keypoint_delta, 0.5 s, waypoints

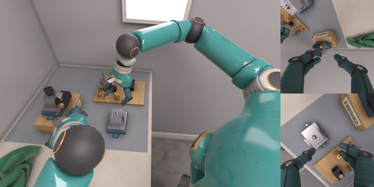R -78 461 409, -22 98 0, -77 -18 61, 61, tips 0 -39 145, 12 38 147, -12 38 147. L -199 385 230, -50 65 57, -57 25 -79, 34, tips 0 26 146, 12 -25 147, -12 -25 147. Base. Camera 587, 3 73 68, 100 -4 0

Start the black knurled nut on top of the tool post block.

R470506575545499576509510424t500500500i500500500m500501500 L500500500497501496502499503t500501499i500500500m500500500 B500500500
